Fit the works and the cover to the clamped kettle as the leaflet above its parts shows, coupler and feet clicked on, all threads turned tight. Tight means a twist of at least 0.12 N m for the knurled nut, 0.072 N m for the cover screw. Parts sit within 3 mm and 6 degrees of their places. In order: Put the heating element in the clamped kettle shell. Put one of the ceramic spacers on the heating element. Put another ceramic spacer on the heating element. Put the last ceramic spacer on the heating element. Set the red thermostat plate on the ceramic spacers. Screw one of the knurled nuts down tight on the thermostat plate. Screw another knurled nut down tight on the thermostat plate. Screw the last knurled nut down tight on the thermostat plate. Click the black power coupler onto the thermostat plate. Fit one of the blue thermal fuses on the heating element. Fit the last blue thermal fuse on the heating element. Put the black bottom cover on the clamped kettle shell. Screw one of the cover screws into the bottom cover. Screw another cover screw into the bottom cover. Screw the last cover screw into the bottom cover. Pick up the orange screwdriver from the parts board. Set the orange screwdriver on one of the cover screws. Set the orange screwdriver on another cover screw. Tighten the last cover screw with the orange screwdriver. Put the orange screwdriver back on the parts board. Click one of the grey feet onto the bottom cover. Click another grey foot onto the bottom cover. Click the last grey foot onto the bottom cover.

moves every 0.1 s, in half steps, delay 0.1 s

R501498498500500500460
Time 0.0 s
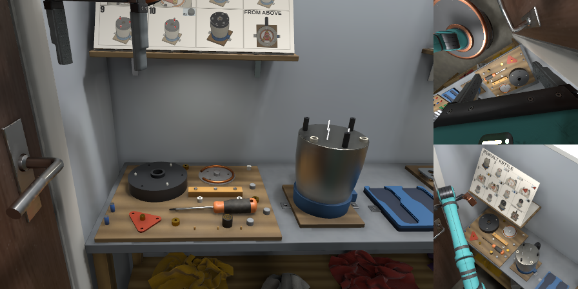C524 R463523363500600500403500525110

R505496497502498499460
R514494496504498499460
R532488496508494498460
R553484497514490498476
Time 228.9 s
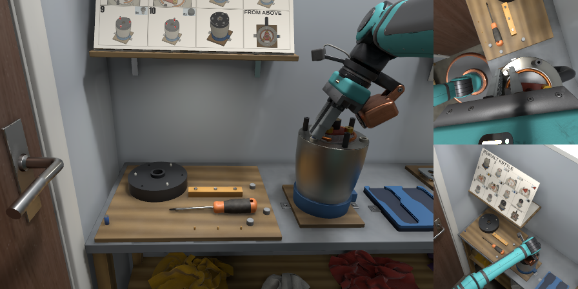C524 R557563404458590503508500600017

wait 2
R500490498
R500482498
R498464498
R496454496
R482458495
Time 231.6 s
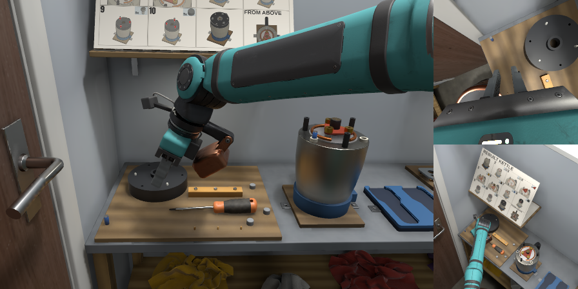C524 R472588391459591506513499599025

R390554481500502500500
R407552485
R425546486500502502500
R450536491
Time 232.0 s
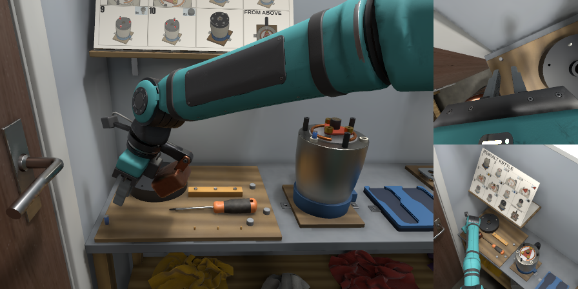C524 R453597388459591506514500599025

R469524494
R485512496
hold
hold
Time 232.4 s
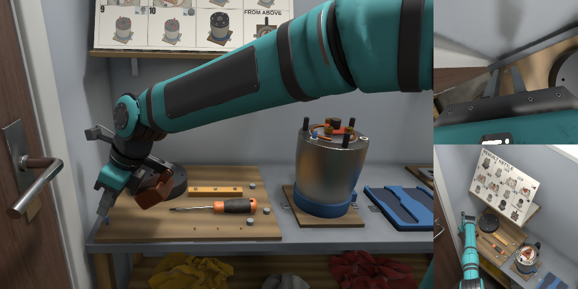C524 R446602387458591506515500599025

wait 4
R504496497
hold
hold
hold
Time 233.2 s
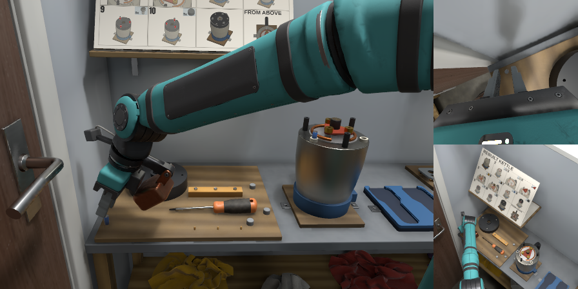C524 R446602387458591506515500599025

hold
R500506500
R500512500
R502520498
R502524498
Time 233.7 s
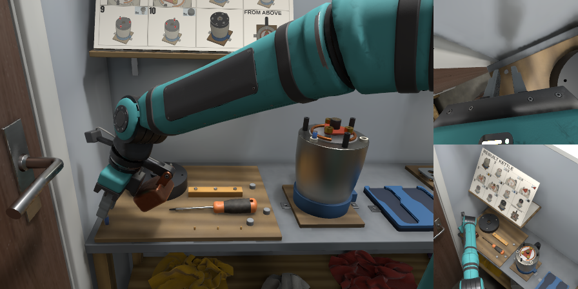C524 R446604387458591506515500599025

R502522498
R500518498
R502510498
R502504498
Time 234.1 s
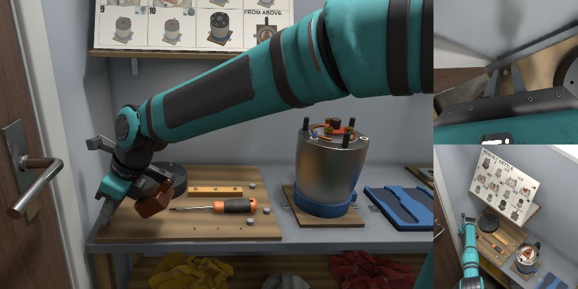C524 R446608387458591506515500599025

hold
R502498498500500500482
hold
hold
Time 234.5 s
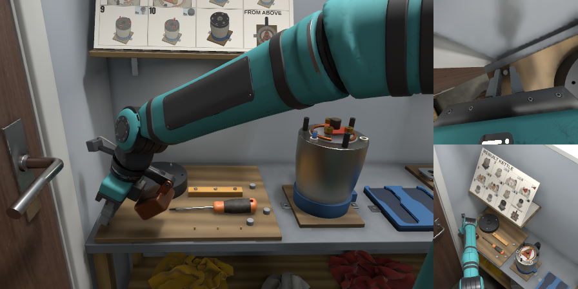C524 R446608387458591506515500599010

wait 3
R500490498
R502480500
R514464500
R533454501
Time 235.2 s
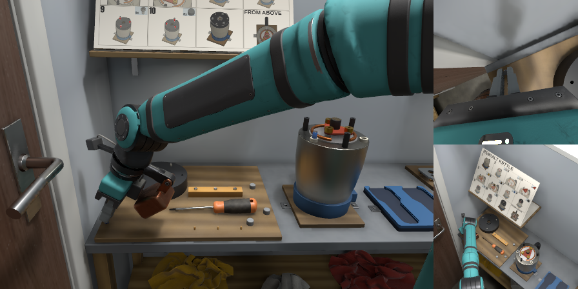C524 R447607387458591506515500599009

R559444503
R582440506
R602440509
R617442509
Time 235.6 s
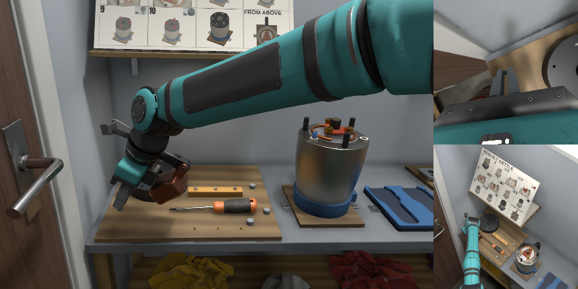C524 R456598388458591506515500599009

R623444510502500498500
R626446507
R626446507
R626446507
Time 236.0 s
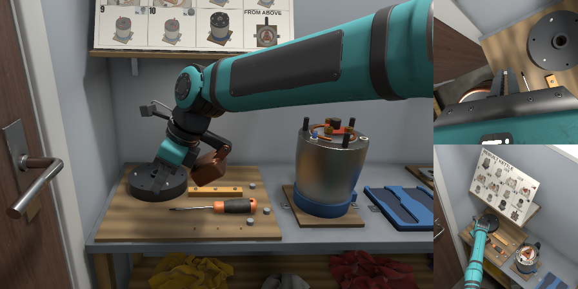C524 R476589390458591506515500599009

R627446509
R627446509500502498500
R627446511
R625446511
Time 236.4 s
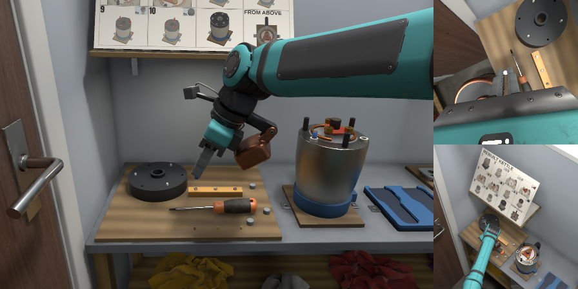C524 R497580392458591507515500599009

R625446513
R625446511
R626444513
R626446513
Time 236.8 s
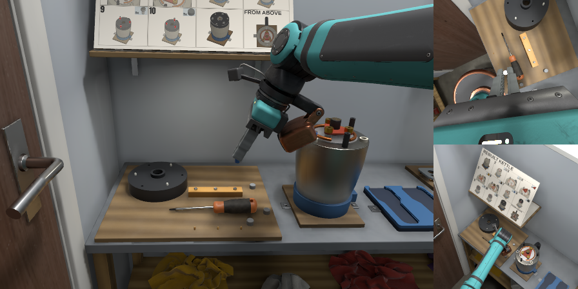C524 R518571394458591507516500599009

R626446512
R626448513500498500500
R626448515
R626448517
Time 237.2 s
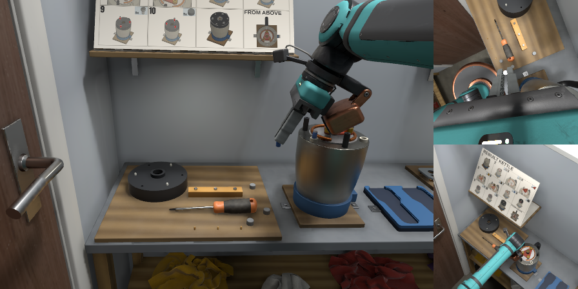C524 R539562396458590507515500599009

R628450517500500498500
R628454519
R628466519
R626478519
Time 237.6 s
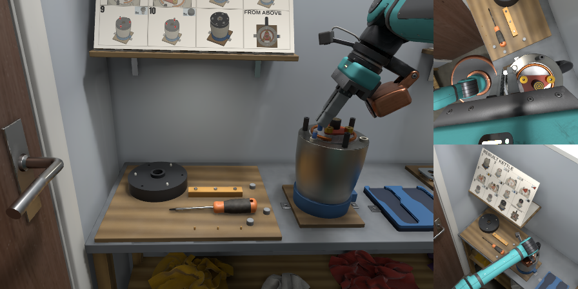C524 R560554399458590507515500599009

R614494521
R600508521
R580524520
R562534519
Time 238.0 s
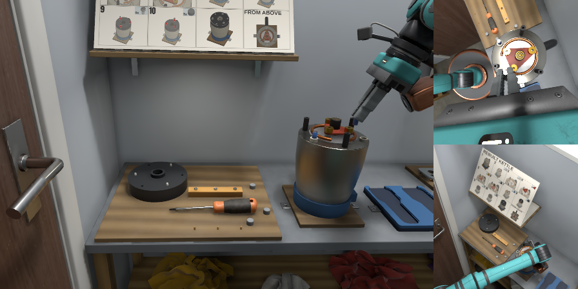C524 R579553402458590507515500599009

R538534512
R519530507
hold
hold
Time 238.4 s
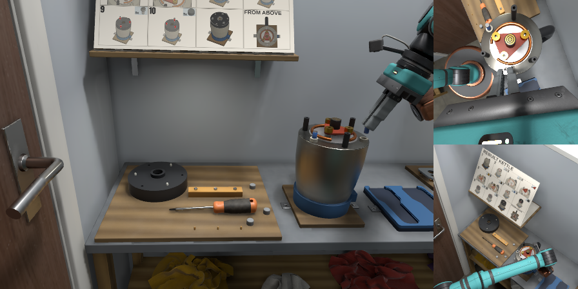C524 R585559405458591506515500599009

R498500498500500500500
hold
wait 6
R498500500500500498500
R498500500499500494500
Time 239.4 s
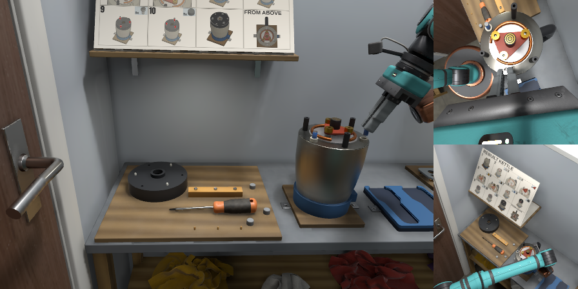C524 R585560405458591506515500599009

R498500500498500488500
R498500498498500484500
R498502498498500486500
R498504498499500490500
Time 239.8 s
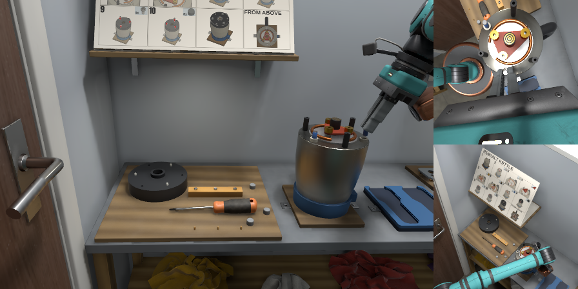C524 R585560405464593505515500599009

R500508498
R500510498
R499512496
R500512498
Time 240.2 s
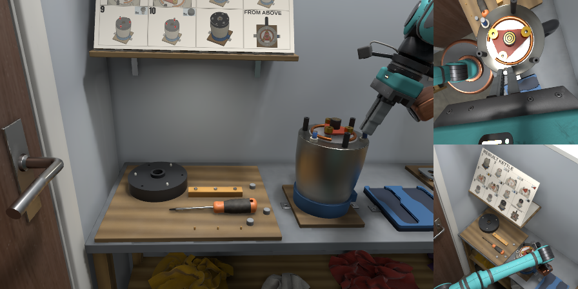C524 R585562405467594505515500599009

R500510498
hold
hold
hold
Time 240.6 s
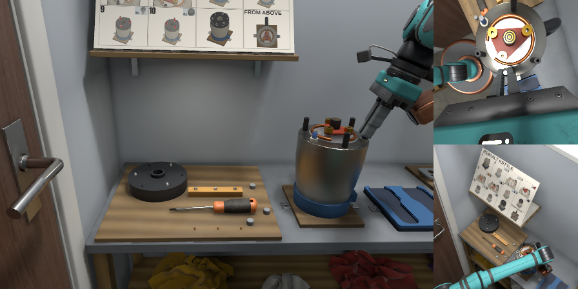C524 R585563405467594505515500599009

R500500498502500500507
hold
hold
hold
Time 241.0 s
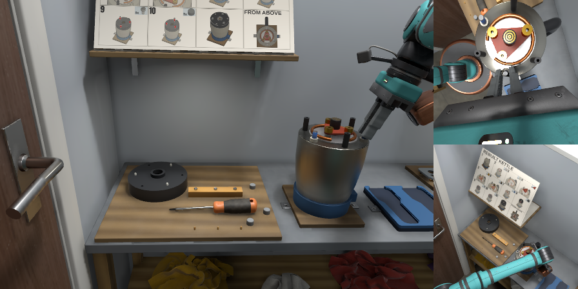C524 R585563405467594505515500599016

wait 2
R500490498
R500480498
R498464498
R493452497500498498500
R479450495499492496500
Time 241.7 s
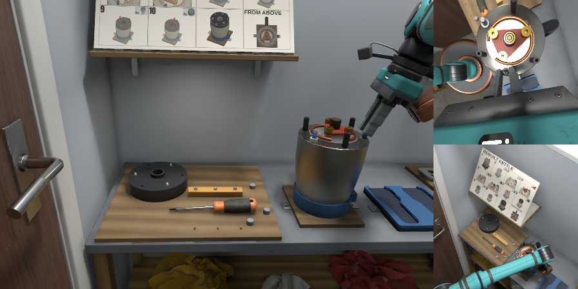C524 R585561405467594505515500599016

R460456492501484492500
R436468489502474488500
R414480488504466485537
R399500486505460482500
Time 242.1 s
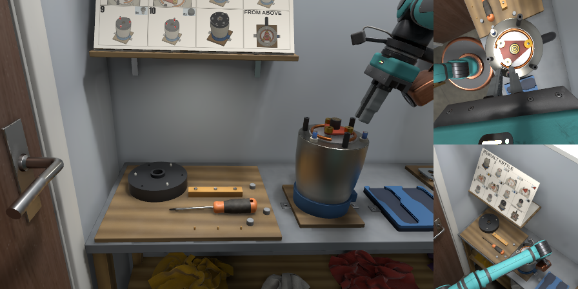C524 R579554404471596503508499600016

R390520487506454480500
R386542486507452478500
R389558487508450479500
R390572489509450481500
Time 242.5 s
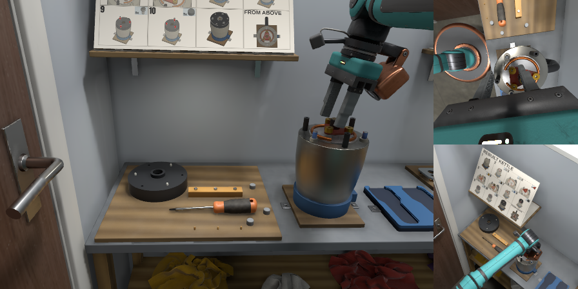C524 R562556402482598500483497598053

R393578492511448482500
R394582496512448483500
R393580503513446484500
R390572513513444484500
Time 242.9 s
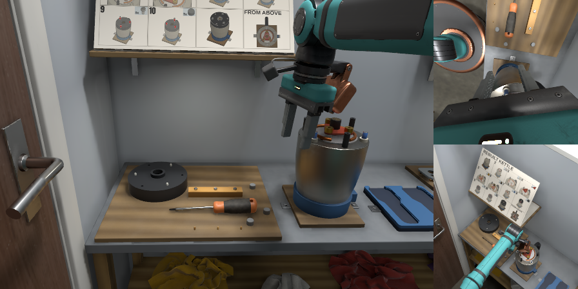C524 R544568401493600502454496589053

R386562524512442484500
R382552535514440485500
R378544542515438486500
R374540545516438488500
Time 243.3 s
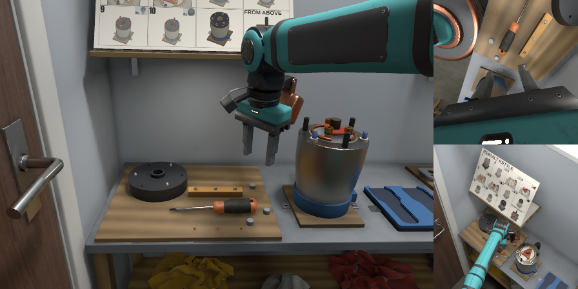C524 R526579404502600508428496569053

R374536546517438489500
R373534547516438492500
R373532547517438493500
R373532549517438495500
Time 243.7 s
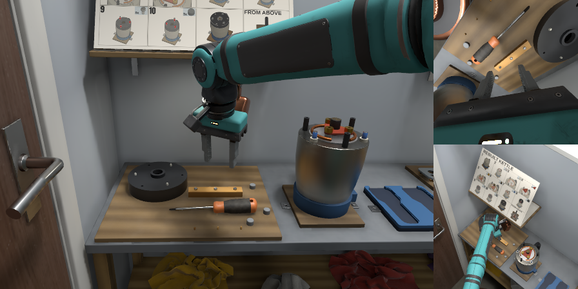C524 R505586412505598518408497539053

R373534551517440495500
R376534550516442497500
R383532549516446498500
R402530542512452499500
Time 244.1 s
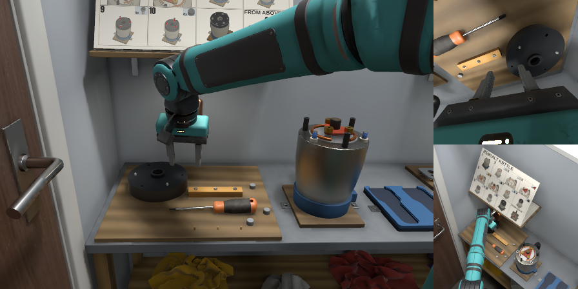C524 R484591420501596528400499505053

R423526537510462500500
R449522527506474501500
R467516519504484503500
R484510509
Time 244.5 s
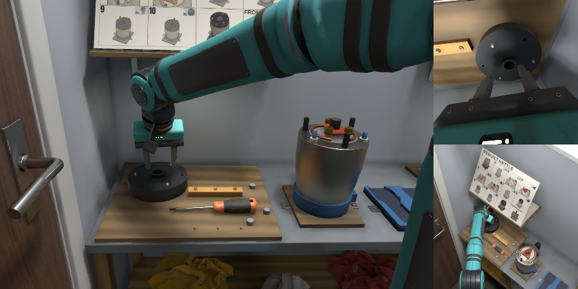C524 R469596427494594533402501481053

hold
hold
hold
hold
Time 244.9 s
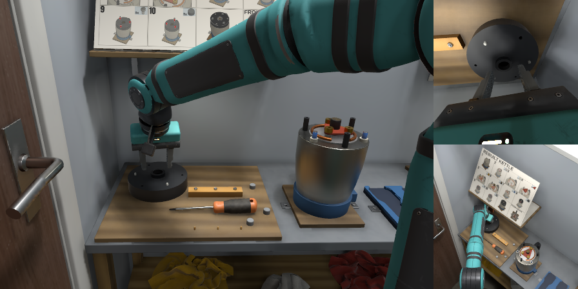C524 R467598429492594533403500477053

hold
R502496499
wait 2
R503502497
R505508497
R505514497
R503518497
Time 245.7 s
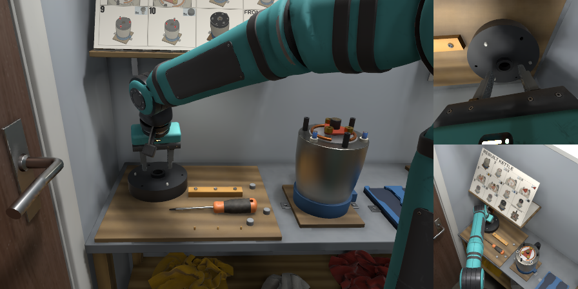C524 R468599429492594533403500477053

R501518496
R500516498
hold
hold
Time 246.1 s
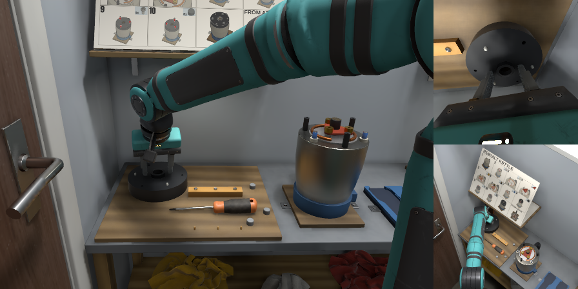C524 R468602428492594533403500477053

hold
R503498497500500500475
hold
hold
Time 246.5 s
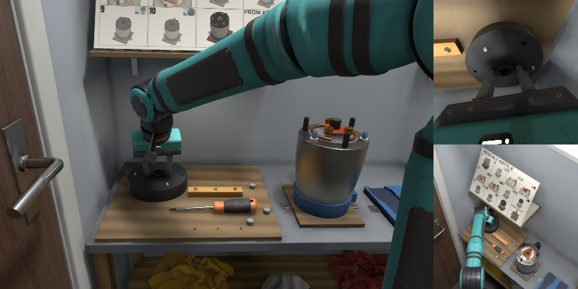C524 R468602428492594533403500477037

hold
R500496498
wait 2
R500488498
R501478496
R500458490500504500500
R501442478502508500500
